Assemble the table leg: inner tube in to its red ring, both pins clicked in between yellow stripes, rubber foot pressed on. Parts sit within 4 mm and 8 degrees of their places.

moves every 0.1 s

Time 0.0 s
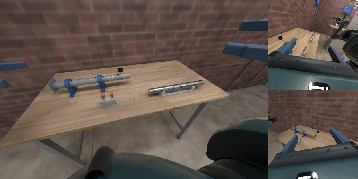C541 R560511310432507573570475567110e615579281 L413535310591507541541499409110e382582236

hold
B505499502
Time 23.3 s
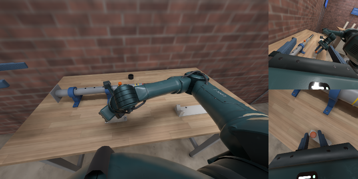C541 R470593314455582535561499580031e564557325 L413535310591507541541499409110e382583235

hold
hold
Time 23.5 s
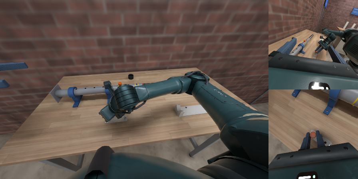C541 R470593314454582535561499580020e564557325 L413535310591507541541499409110e382583235

hold
hold
R500485500
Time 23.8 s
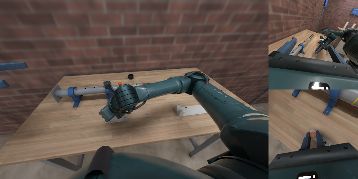C541 R470593314454582535561499580019e564557325 L413535310591507541541499409110e382583235

R500469500e496478504
R501457500e495471504
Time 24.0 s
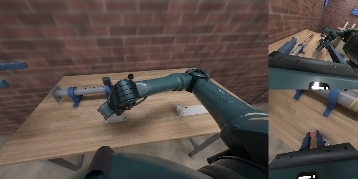C541 R470586314454582536561499580019e563552326 L413535310591507541541499409110e382583235

R502450503500500499500
R508451511500502499500
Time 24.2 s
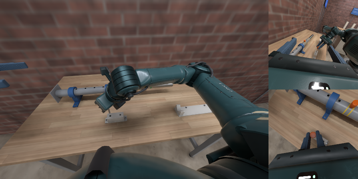C541 R471575315455582536561499579019e563546326 L413535310591507541541499409110e382583235

R515458521500504500500
R524474533500507500500
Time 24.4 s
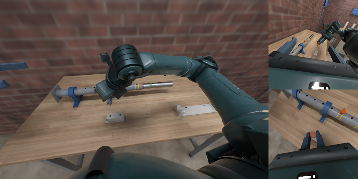C541 R474566319456582537563499578019e566541326 L413535310591507541541499409110e382583235

R529488541500509500500
R531497545500509500500
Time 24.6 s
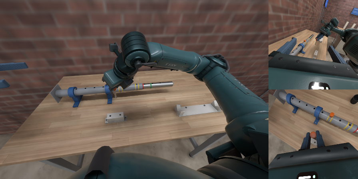C541 R480563328459582539568499573019e572541325 L413535310591507541541499409110e382583235

R532500545500509500500
R533502545500510500500
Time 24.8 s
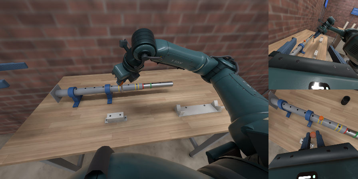C541 R487563338461582542573499569019e580542323 L413535310591507541541499409110e382583235

R532502545501510500500
R531501544501510500500
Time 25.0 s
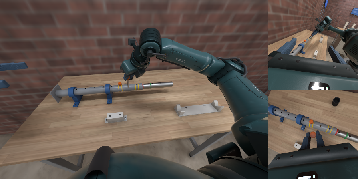C541 R494563348465582545578499563019e585543321 L413535310591507541541499409110e382583235

R530503542500509500500
R523508531500507500500
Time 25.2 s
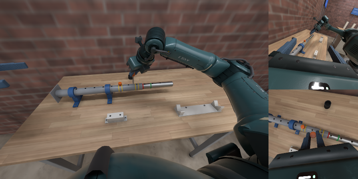C541 R501564357468582547582499557019e589543319 L413535310591507541541499409110e382583235

R513511518501504500500
R505509508501502500500
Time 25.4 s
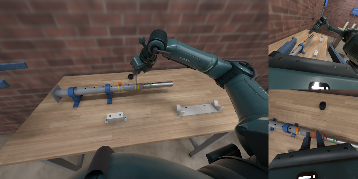C541 R504566361469582548584499555019e591545318 L413535310591507541541499409110e382583235

R502506502
hold
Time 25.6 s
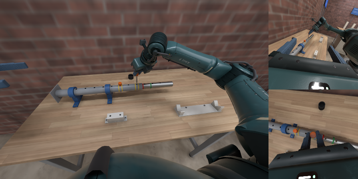C541 R505568362470582549584499554019e592545318 L413535310591507541541499409110e382583235

hold
hold
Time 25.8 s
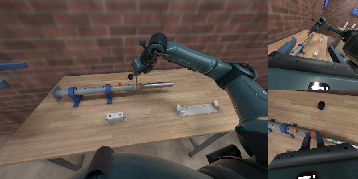C541 R505568362470582549584499554019e592545318 L413535310591507541541499409110e382583235

R499503500499500501500
R499507500499500502500
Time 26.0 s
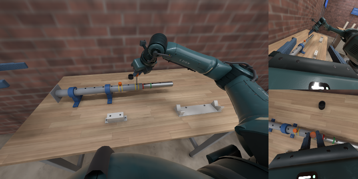C541 R505569362469582548584500554019e592546318 L413535310591507541541499409110e382583235

R500510500
R500513500
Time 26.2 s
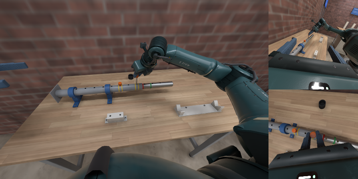C541 R505571362468582548584501554019e592547317 L413535310591507541541499409110e382583235

R500516500
R500520500e505506497
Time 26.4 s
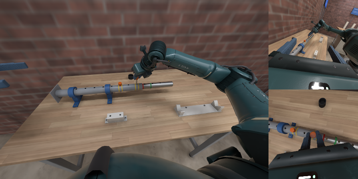C541 R505575362468582548584501554019e593548317 L413535310591507541541499409110e382583235

R500521500e505506497
R500523500e502507498
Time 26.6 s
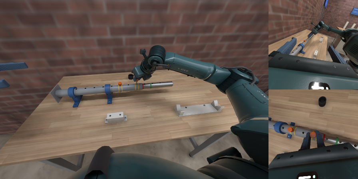C541 R505578363468581549584501554019e594549317 L413535310591507541541500409110e382583236

R500526500
R500526500
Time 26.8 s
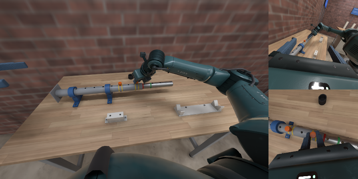C541 R505582363468581549584501554019e594550316 L413535310591507541541500409110e382582236

R500519500
hold
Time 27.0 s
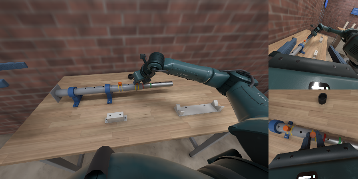C541 R505583363467581550584501554019e594551316 L413535310591507541541500409110e382582236

hold
hold
R500505499
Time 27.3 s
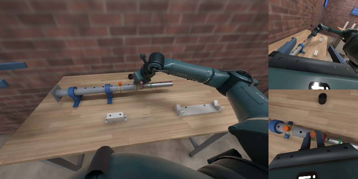C541 R505583363467581550584501554019e595551316 L413535310591507541541500409110e382582236

R500500499
R500499499
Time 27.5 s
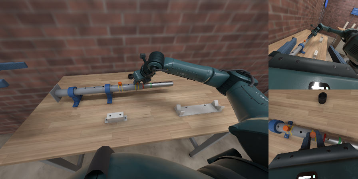C541 R505583362468581548584501554019e594551315 L413535310591507541541499409110e382582235

hold
hold
hold
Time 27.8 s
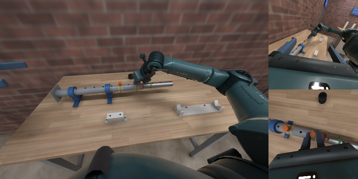C541 R505583362468582548584501554019e594551316 L413535310591507541541499409110e382582235

R500499499499500500515
R500499499499500500512
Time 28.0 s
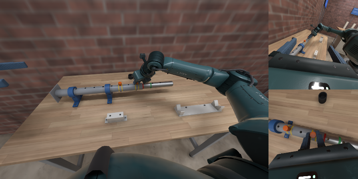C541 R505583362468582548584501554025e594551316 L413535310591507541541499409110e382582236

hold
hold
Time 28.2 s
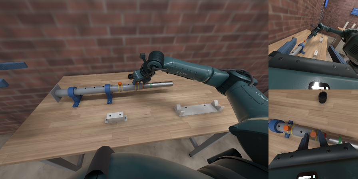C541 R505583362468582548584501554031e594551316 L413535310591507541541499409110e382582236

R503495498
R506486494501500500500
